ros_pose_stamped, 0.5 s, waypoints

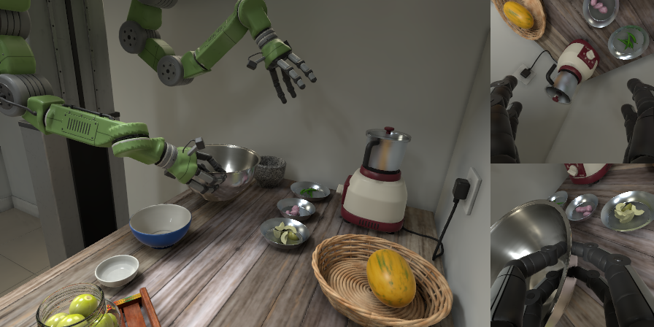R 428 18 140, 45 72 -52, 59 -68 -43, 0, tips 18 -11 145, 18 1 143, -18 7 146, -18 -6 146. L 555 228 371, 61 4 -79, -56 73 -39, 126, tips 18 74 147, 18 -74 147, -18 -74 147, -18 74 147. Camera 816 -614 457, -41 84 -34, 89 45 4
right_pose: {position: {x: 0.4275, y: 0.0184, z: 0.1399}, orientation: {x: -0.849, y: -0.205, z: -0.350, w: 0.340}}
right_gripper: {position: 0.0000}
right_thumb: {thumb_x: 0.0181, thumb_y: -0.0114, thumb_z: 0.1454}
right_index: {index_x: 0.0184, index_y: 0.0012, index_z: 0.1434}
right_middle: {middle_x: -0.0184, middle_y: 0.0070, middle_z: 0.1460}
right_ring: {ring_x: -0.0184, ring_y: -0.0064, ring_z: 0.1461}
left_pose: {position: {x: 0.5546, y: 0.2284, z: 0.3712}, orientation: {x: -0.354, y: 0.878, z: -0.101, w: 0.306}}
left_gripper: {position: 0.1261}
left_thumb: {thumb_x: 0.0184, thumb_y: 0.0740, thumb_z: 0.1466}
left_index: {index_x: 0.0184, index_y: -0.0741, index_z: 0.1465}
left_middle: {middle_x: -0.0184, middle_y: -0.0741, middle_z: 0.1465}
left_ring: {ring_x: -0.0184, ring_y: 0.0741, ring_z: 0.1465}

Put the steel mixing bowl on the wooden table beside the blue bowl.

right_pose: {position: {x: 0.4190, y: 0.0223, z: 0.1030}, orientation: {x: -0.846, y: -0.209, z: -0.346, w: 0.348}}
right_thumb: {thumb_x: 0.0191, thumb_y: 0.0137, thumb_z: 0.1314}
right_index: {index_x: 0.0174, index_y: -0.0228, index_z: 0.1274}
right_middle: {middle_x: -0.0194, middle_y: -0.0282, middle_z: 0.1228}
right_ring: {ring_x: -0.0194, ring_y: 0.0275, ring_z: 0.1220}
left_pose: {position: {x: 0.5544, y: 0.2283, z: 0.3714}, orientation: {x: -0.354, y: 0.878, z: -0.100, w: 0.306}}
